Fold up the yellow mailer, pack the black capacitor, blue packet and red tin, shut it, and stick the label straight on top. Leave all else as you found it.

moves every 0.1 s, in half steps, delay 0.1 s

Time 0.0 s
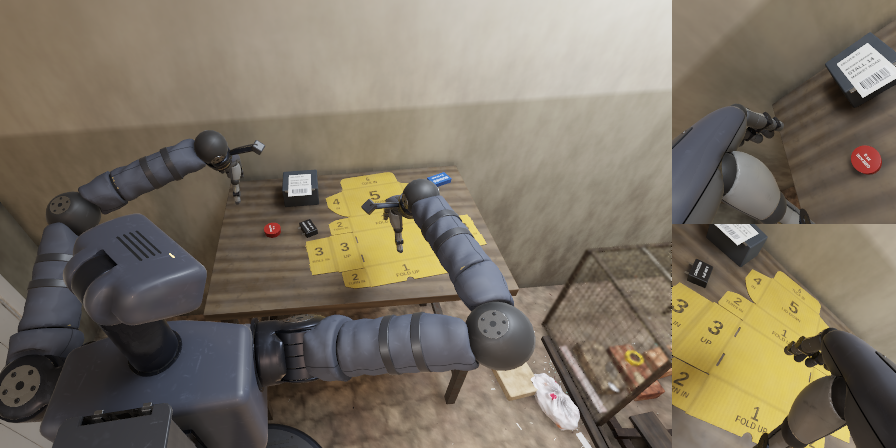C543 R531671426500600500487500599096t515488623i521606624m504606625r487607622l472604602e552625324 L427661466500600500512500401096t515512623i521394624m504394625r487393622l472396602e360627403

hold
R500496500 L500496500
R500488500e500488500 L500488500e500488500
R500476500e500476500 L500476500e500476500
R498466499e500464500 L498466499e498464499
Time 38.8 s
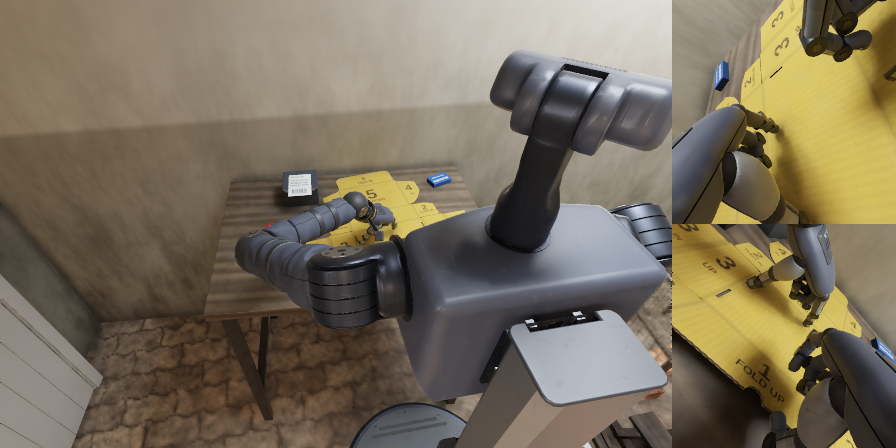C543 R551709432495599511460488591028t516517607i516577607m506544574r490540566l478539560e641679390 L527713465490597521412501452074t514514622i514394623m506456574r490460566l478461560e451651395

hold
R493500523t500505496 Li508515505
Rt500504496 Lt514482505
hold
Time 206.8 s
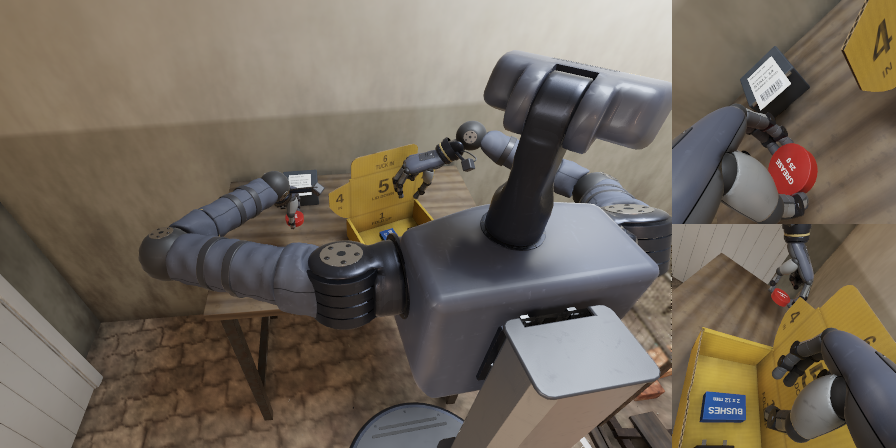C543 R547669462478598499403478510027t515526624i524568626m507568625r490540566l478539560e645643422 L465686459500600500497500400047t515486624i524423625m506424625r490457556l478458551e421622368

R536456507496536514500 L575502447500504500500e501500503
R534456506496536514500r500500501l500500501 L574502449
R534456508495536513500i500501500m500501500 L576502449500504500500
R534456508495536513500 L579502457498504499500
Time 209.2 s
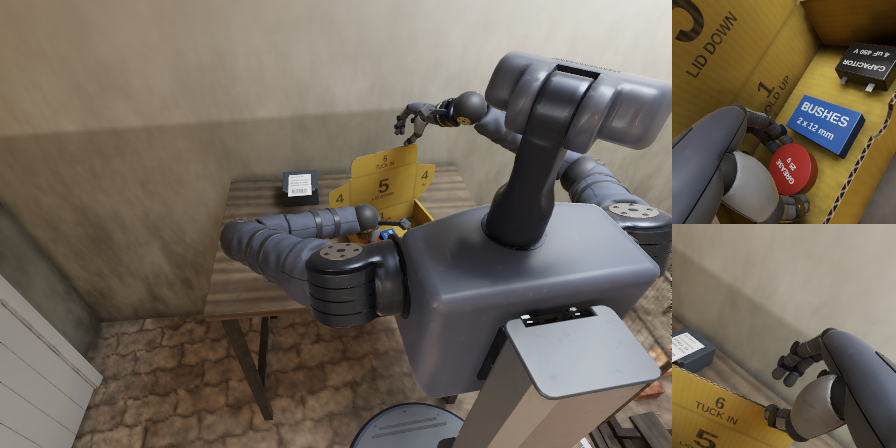C543 R543637483464591521468467589026t515526625i524567625m507567625r490540566l479539560e638636429 L521711455500600500482500402057t515490625i524417626m506419625r490457556l478458551e445643395

Lr500501505l500501503
Lr500501503l501502506
Lr500499505
Lr500501505l500500503
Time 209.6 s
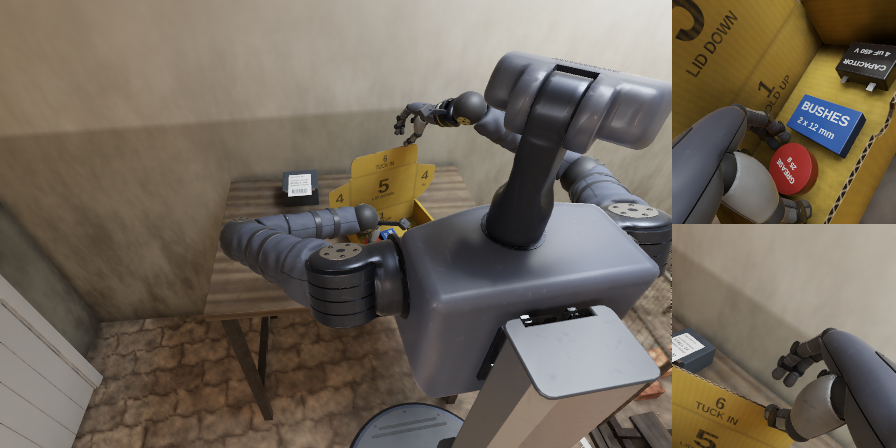C543 R543637483464591521468467589026t515526625i524567625m507567625r490540566l479539560e638636429 L520711455500600500482500402065t515493625i524413626m506413626r490459561l478460556e445643395

Ll500500502
Lr500500502
Lr500500501
Lr500500501
R501512498 L500504500
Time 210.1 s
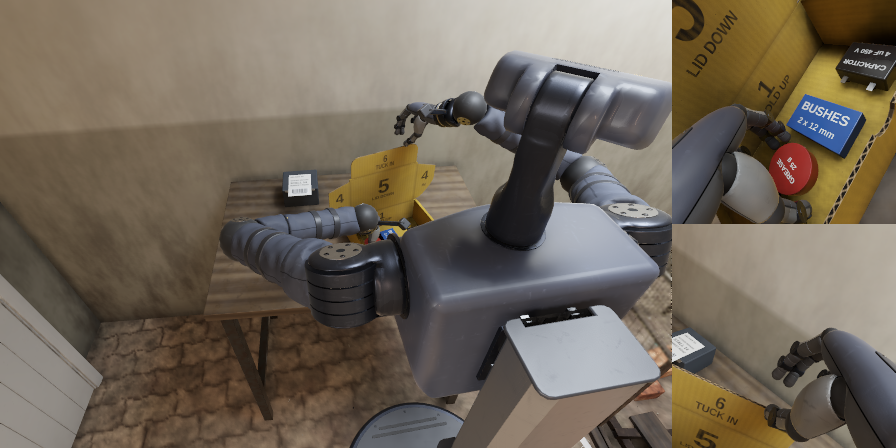C543 R543637483464591521468467589026t515526625i524567625m507567625r490540566l479539560e638636429 L520711455500600500482500402065t515494625i524413626m506413626r490460566l478461559e445643395

R501534498503500499500 L500512500
R503548499t500501500i500499500m500499500 L502518501
R503550499 L500522500
R502538501 L501526498t500498500
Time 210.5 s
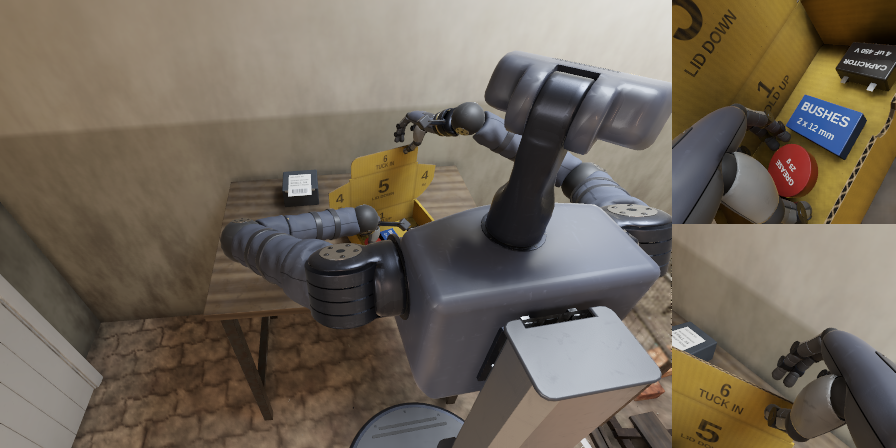C543 R543644482465591522468466588025t515527625i524567625m507567625r490540566l479539560e639640427 L521712455500600501482501402066t515495624i524413626m506415625r490460566l478461559e446643395

R500522504e506506496
Re504498500 Lm501497501
Lt501496500m501497501
Rt500505500i500495500m500495500 Lt501495500m501497501
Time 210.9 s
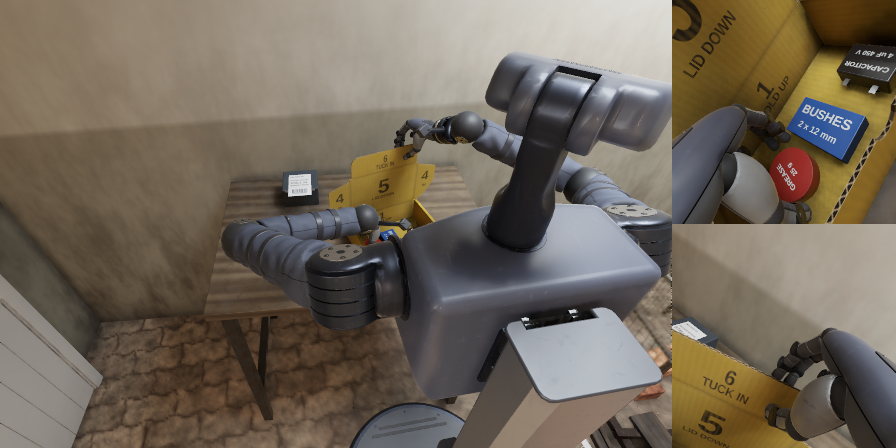C543 R543648482465591522467466588024t515527625i524566625m506567625r490540566l479539560e640642426 L521712455500600501482501402067t514496624i523414625m506414625r490460566l478461559e446643396

Lm501497501
Rt500505500i500495500m500495500 Lt502494501m501497501
Rt500505500i500494500m500495500 L497526497t502493501
Rt500505500i500495500m500495500
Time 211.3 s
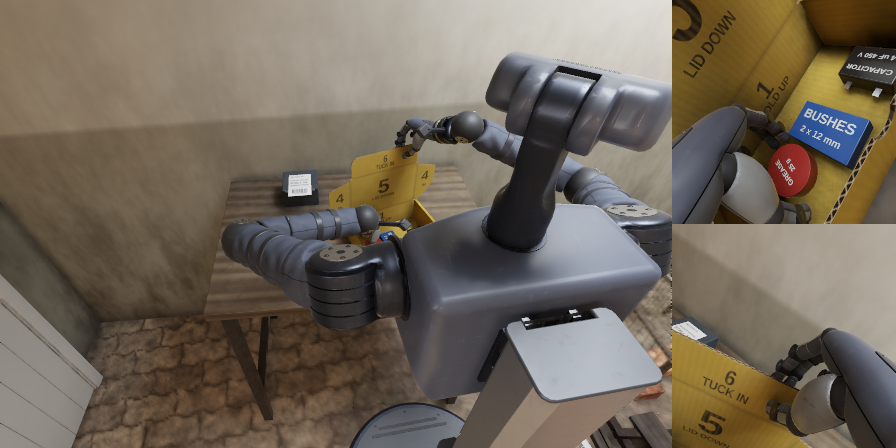C543 R543648482465591522468466588012t515533625i524560626m507560625r490540566l479539560e640642426 L521712455500600501482501402068t514496624i524414625m507412625r490460566l478461559e446643396

Rt500505500i500494500m500495500
Rt500505500i500494500m500495500 Lt503492501
Rt500505500i500494500m500495500
Rt500501500i500497500m500497500 Lt502493501i500501500m500501501
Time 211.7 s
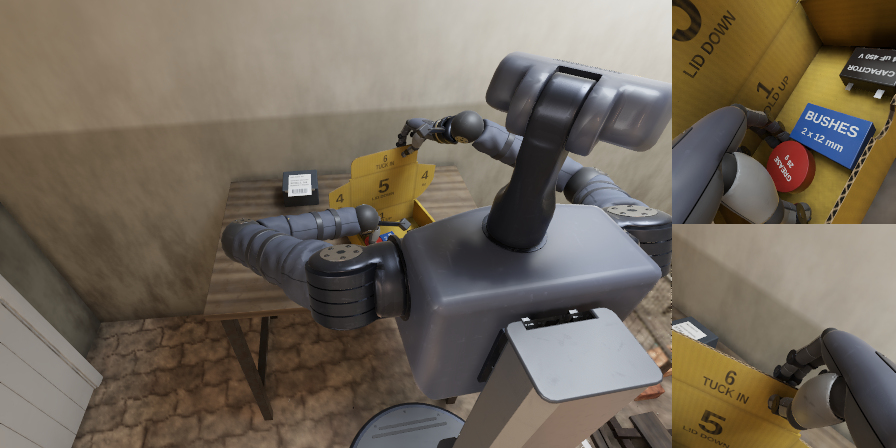C543 R543647482465591522468466588002t515538625i524554626m507554626r490540566l479539560e640642426 L521712455500600501482501402068t514495624i524413625m507412625r490460566l478461559e446643396

Rt501510496i498494497m499497498r500500499l500500499 Lt501490500i500504500m499504500r500500498l501500499
Rt502520491i497490495m499493495r500500497l500500497 Lt501485500i500506500m499507500r500500497l501500497
Rt503527488i496487494m499491494l501500497 Lt502482499i500508500m500508500
Rt503524489r500500497 Li500507500r500500497
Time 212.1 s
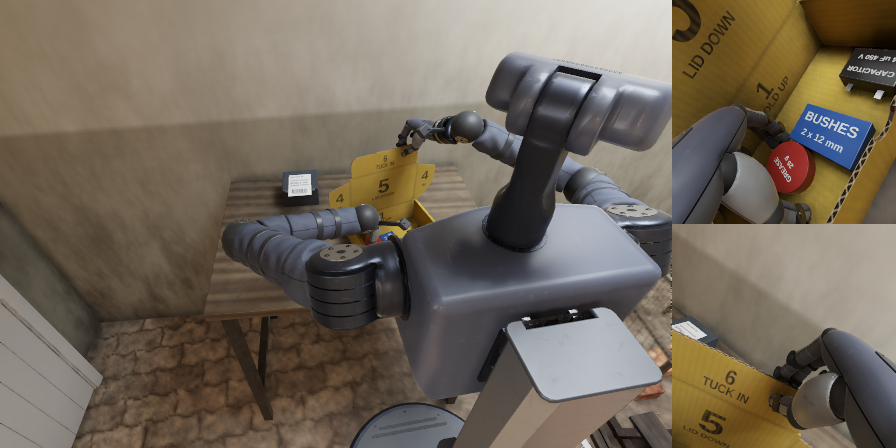C543 R543648482465591522468466588000t515540624i524554626m506553624r490540564l479539557e640642426 L521712455501600500482500402064t514494624i524415625m506416625r490460563l479461557e446643396

Rm499490495r500500497l501501498 Lt502484500i500505500r500500497l500500498
R500500504l501500498 Lt502491500i500502500m500501500l500499498
Ri498486494r500500497l500500498 Lt501496500i499500500m500498500r500500497l500499498
Rt502523490r500500497l500500498 Lt501500500i500499500m500497500l500499498
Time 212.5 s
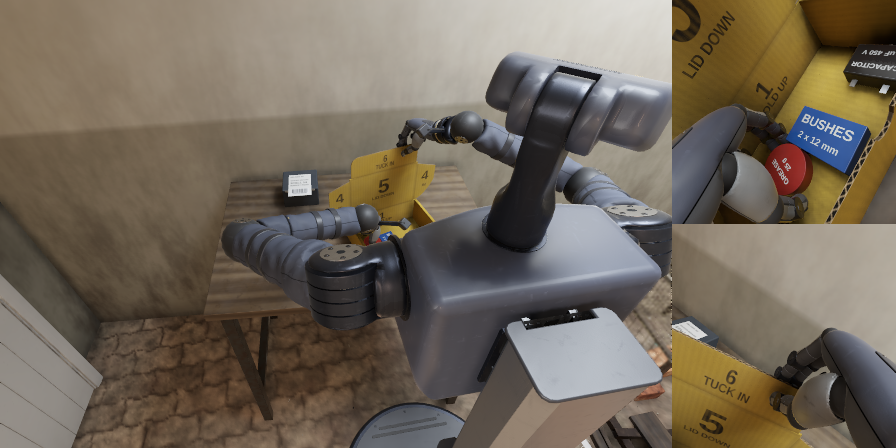C543 R543648482465591522467466588000t515540624i523554626m505553625r490540561l479540555e640642426 L521712455501600500482500402054t514487624i524417625m506419625r490460560l479460554e446643396

Lt501501500i500498500m500496500r500499499
Rr500501497l500501498 Lt501502500l500500501
R499500508 Lt501503501m500497501r500499502
Li500497500l500501503
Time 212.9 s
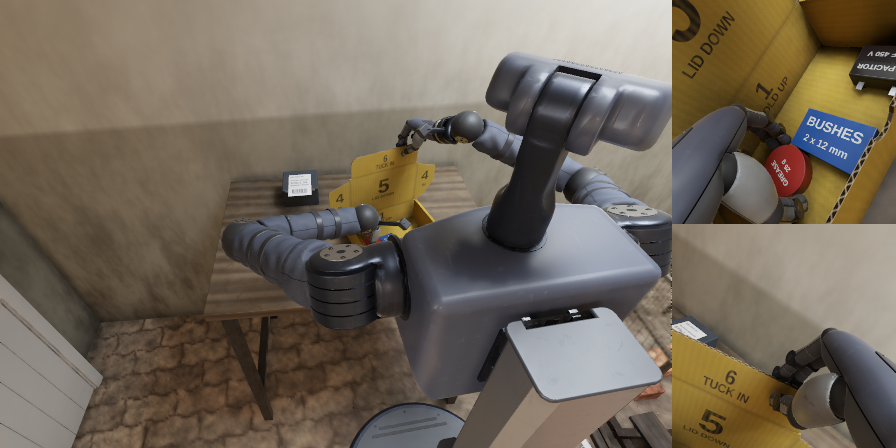C543 R543648482465591522468466588000t515540624i525553626m505552624r490541558l479540553e640642426 L521712455501600500482501402056t514488624i523418625m506416624r490459559l478459554e446643396

R499500508m500491495r500501499l500501499 Lt501503501r500500503
Lt501504500l501501502
R500500504 Lr500501502
R501500503502500501500r499501499 Li500499500l500500501
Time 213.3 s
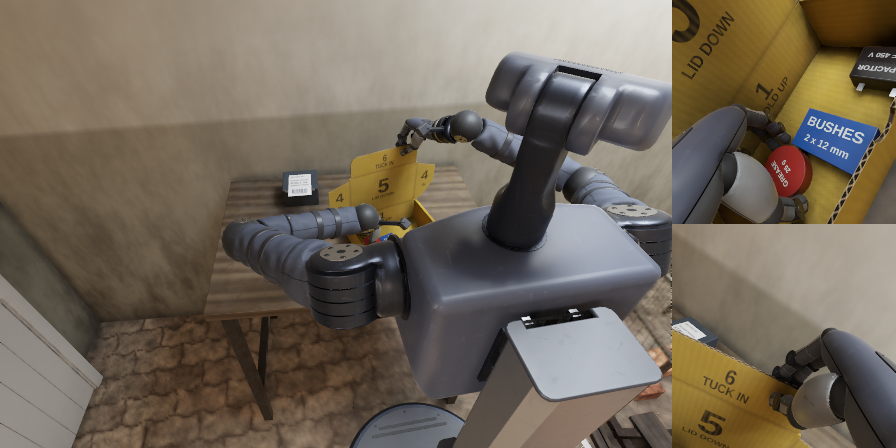C543 R543648482465591522468466588000t515540624i525553626m505552624r490542557l478542551e639642426 L521712455501600500482500402057t514489624i524416625m506417625r491459563l479461557e446643396

R504502495511500505500 Lm500497501r500500501l500500501
R507504488524500510500
R508508482532500511500 Lr499500501
R507510483532500511500 Ll500500501
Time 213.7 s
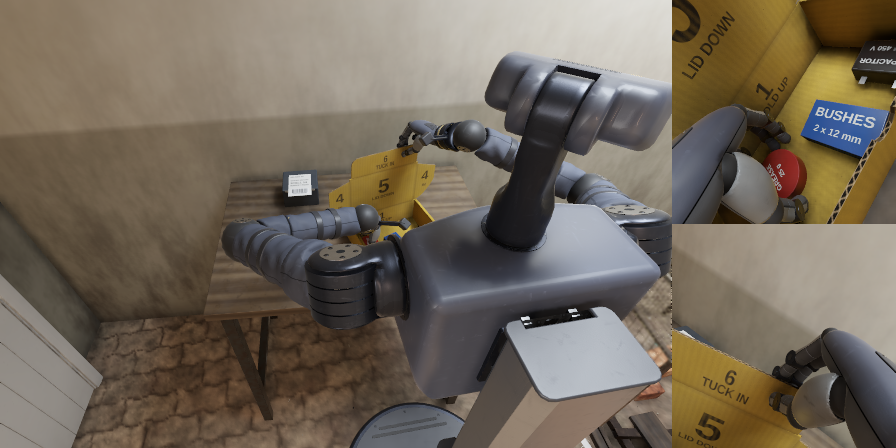C543 R544648480460585535470452582000t516540624i525553626m505552624r490542556l478542551e644647421 L521712455501600500482501402057t514489624i524415625m507417625r490459564l479461558e446643396

R505514489532500511500
R506520492532500511500i495485493r500501500 Li500499500
R505526489532500511500
R505534489532500511500
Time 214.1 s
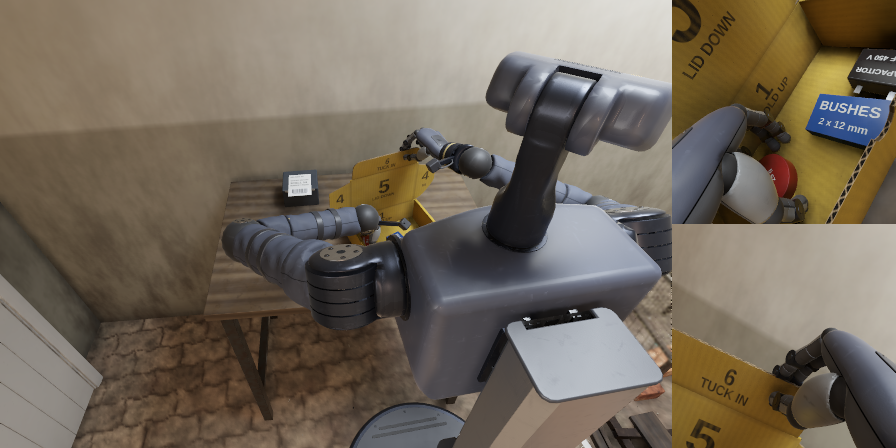C543 R545648478454572551475434571000t516540624i525554626m505553625r490543556l478542551e647654415 L521712455501600501482501402057t514488623i524415625m507417625r490460564l478461558e446643396

R507544490530500511500e508564436
R504556491527500509500t500518492i495485494m500492496
R502560494519500506500t500507498i498493498m500496498
R502558501512500503500t500497501i501500500m500499500
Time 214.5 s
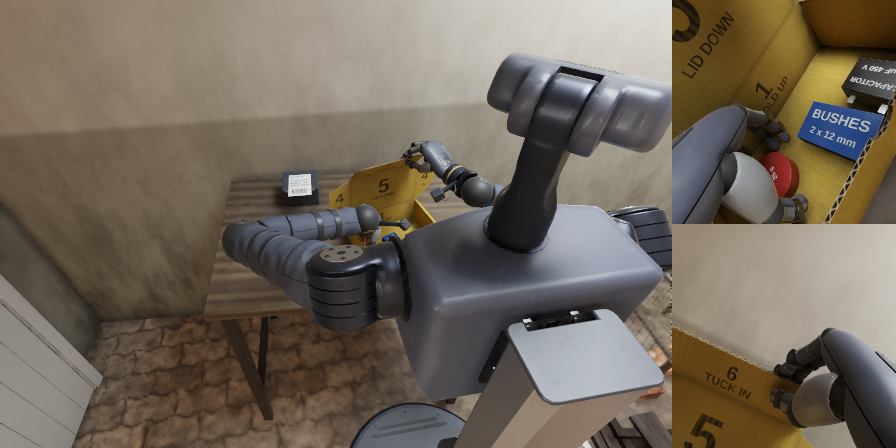C543 R546653474448555566481418554000t516544623i524556626m505556625r490543556l478542551e648667403 L521712455500600501482501402057t514488623i524414625m507416625r490460564l478461558e446643396

R501548503507500503500t500496501i501501500m500499500
R502544501507500503500t500499500i500500499m500498499
R499542502507500503500t500499500i500501500m500498499
R498542506506500502500t500498500i500502500m499499499 L495526496
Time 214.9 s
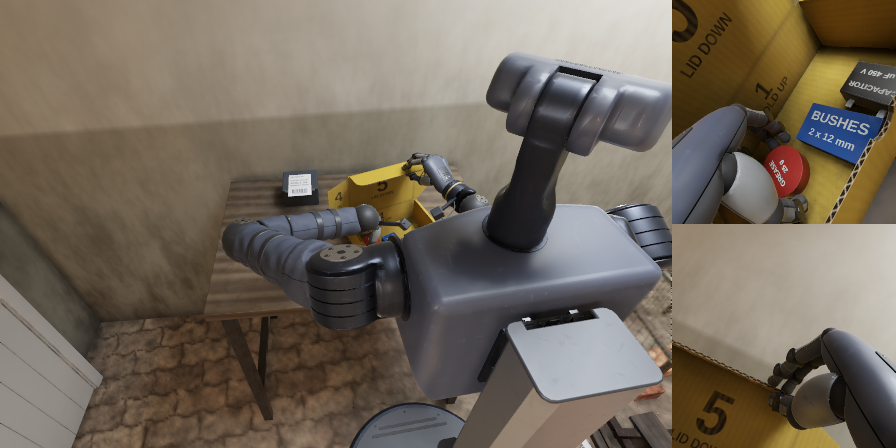C543 R547660473447547570483413546004t516539624i525557626m506559626r490543556l478542551e645677390 L521712455501600501482501402058t514488623i524414625m506416625r490460564l478461558e446643396

R495542511504500502500t500488499i501511499m499507498r500499502l500499502
R494544515502502501500t500494500i499506499m500499498r500500503l500498504e472526469
R495542517501502503500t499489500i499508499m501504497r500498505l500499503e470524474
R494540519499500502500i498505500m501503498r500499503l501498503e469522476
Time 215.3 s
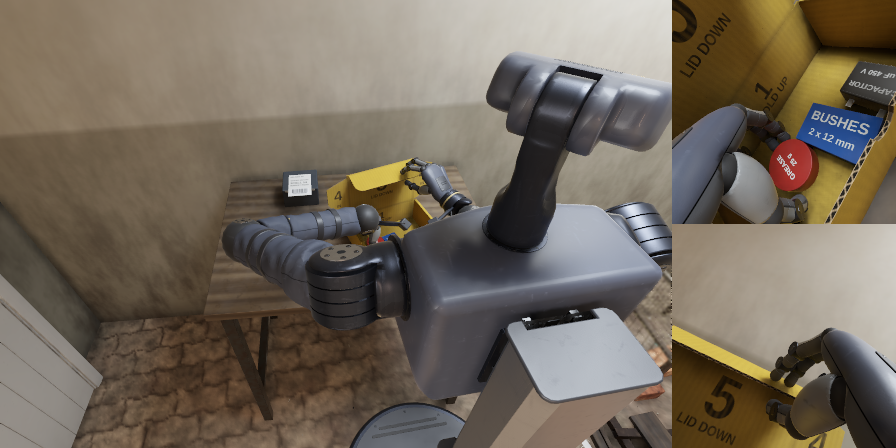C543 R546666474447544572484411542021t516531624i525565625m506568626r490542559l478540554e641682385 L521712455501600501482501402058t514488623i524414625m506416625r490460564l478461558e446643396

R491540520i499504500l501498503e467520480
R491536520r500498504l501499503e471516486
R500520496494500500500m500494498e510498496
R513500464490500498500m500492498
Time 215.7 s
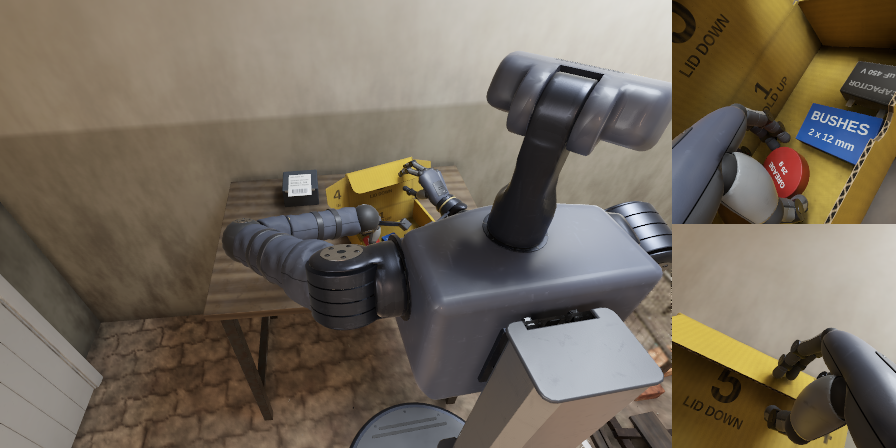C543 R546671476446543572485410542033t515525624i524569625m507577625r490540563l479538558e635686380 L521712455500600501482501402058t514488623i523414625m506416625r490460564l478461558e446643396

R525484437484500496500m500491499r500500502l500500501
R529482421479500493500m499492499r500501501l500500501
R529482421478500491500m499493500r500501501l500500501
R523486429478500491500e563456505
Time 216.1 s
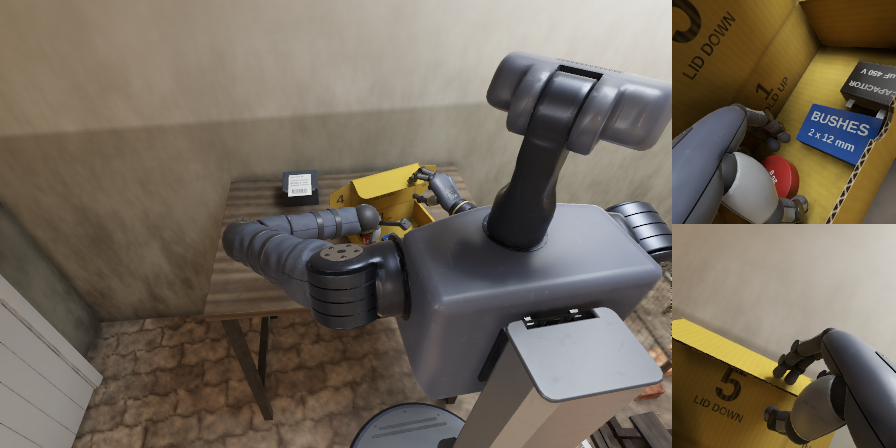C543 R552667459448554567481417552029t515525624i524569625m506568624r490540566l478539559e653677380 L521712455500600501482501402058t514488623i523414625m506417625r490460564l478461558e446643396

R514492456484500496500e538470507
Rm500502501e516488504
Rm500504501
hold
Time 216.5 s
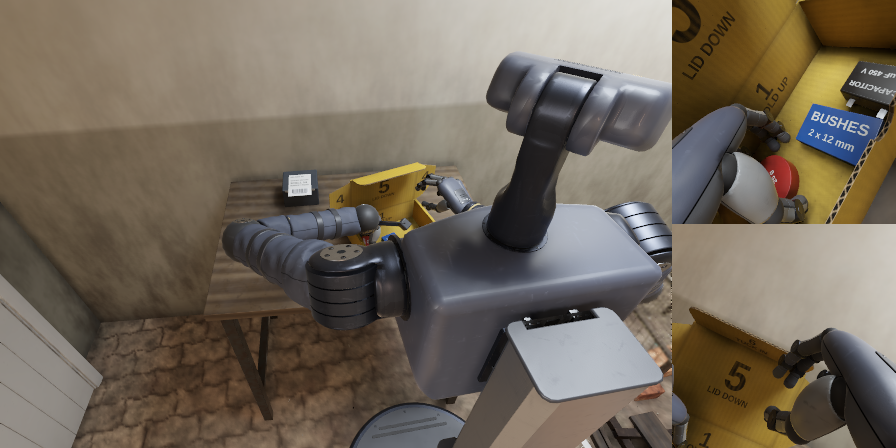C543 R554665453450559563479421557029t515525624i524569625m506568625r490540566l478539559e658673381 L521712455501600501482501402058t514489623i523414625m506417625r490460564l478461558e446643396

hold
hold
hold
R497504503
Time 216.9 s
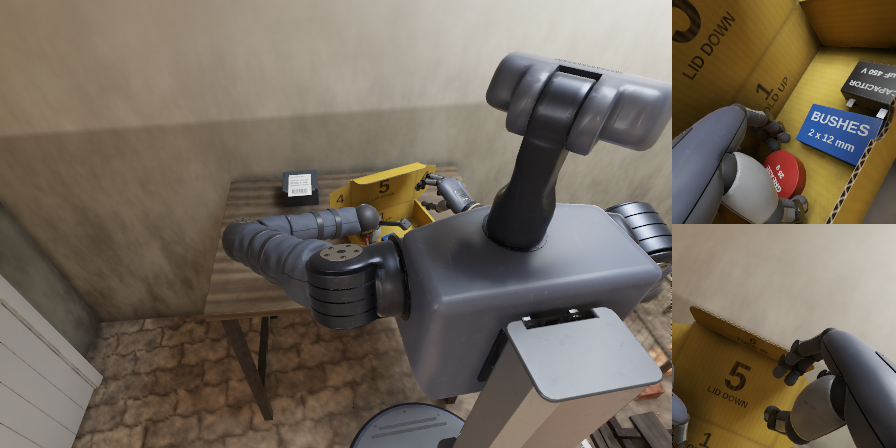C543 R554666453449559563479421557030t515525624i524569625m506569625r490540566l478539559e658673381 L521712455501600501482501402058t514489623i523414625m506417625r490460564l478461558e446643396

hold
hold
hold
R520500519486498498500
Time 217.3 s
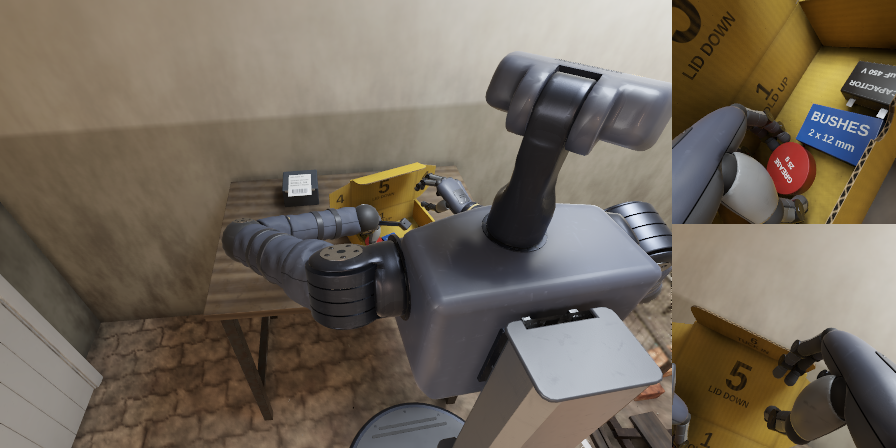C543 R554666453449559563479421557030t515525624i524569625m506569625r490540566l478539559e657674381 L521712455501600501482501402058t514489623i523414625m506417625r490460564l478461558e446643396

R539498536471498496500
R550496547465498496500t501505500i500498500m500498500r500500499
R548498546464498498500t500499500i500501500m501500500r500500501
R550496547464498498500t500504499i500498499m500498499r500500499
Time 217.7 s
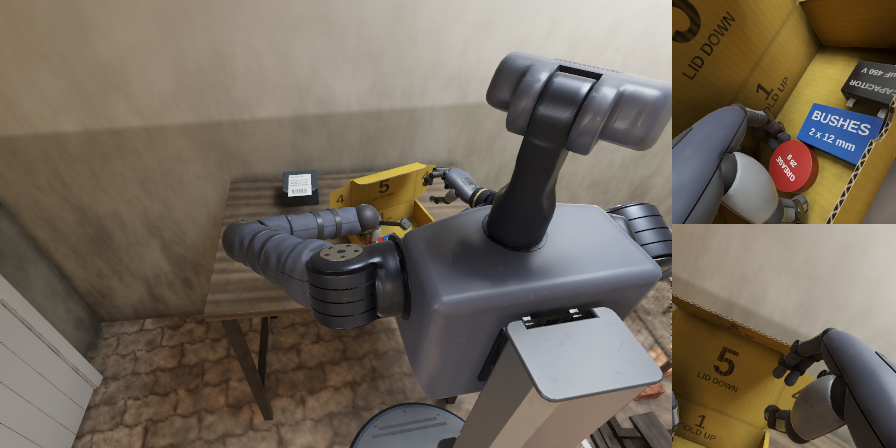C543 R563666460450573547477436573026t515527624i524569625m506568625r490540566l478539559e667659390 L521712455500600501482501402058t514489623i523415625m506417625r490460564l478461558e446643396

R548498546462496497500t500499500i500499500m501500500r500500501
R547498548461498499500m500499500
R546500550462500503500
R540504554466502509500t500503500m500499500r500500499
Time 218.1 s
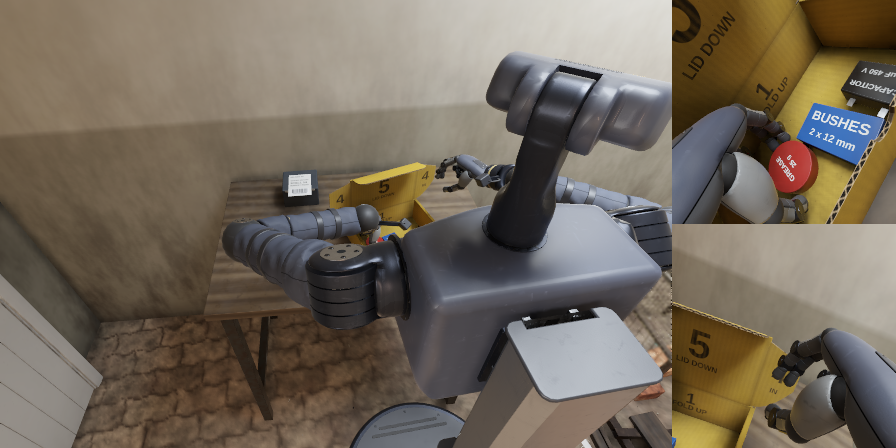C543 R573665469450583525476458587026t515526624i524568625m507568625r490540566l478539559e673643396 L521712455501600501482501402058t514489623i523415625m506417625r490460564l478461558e446643396

R533508555468504515500t500499500m500501500r500500499
R525514554471506522500t500499500m500500501
R518516555476510527500e495492513
R511520552479512528500r500500501
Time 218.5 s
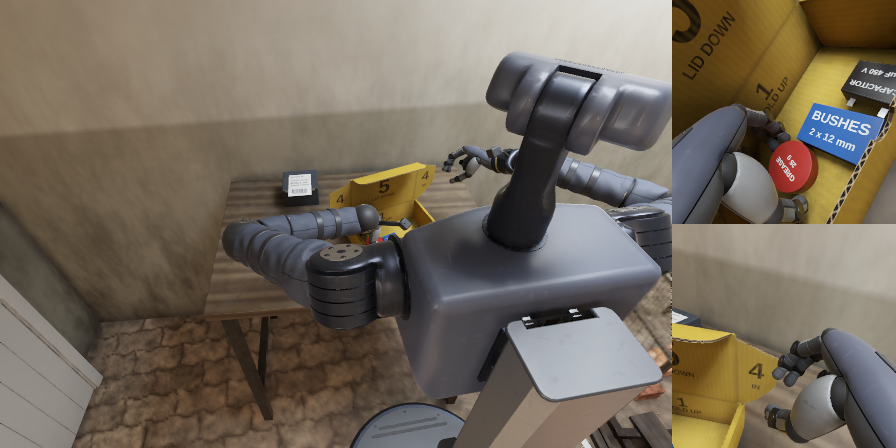C543 R579667478440579512483473595027t515526624i524568625m507568625r490540566l478539559e674639398 L521712455501600501482501402058t514489623i523414625m506417625r490460564l478461558e446643396

R505518550483514530500
R502522546485514531500
R502522546486514529500
R502520546486514529500
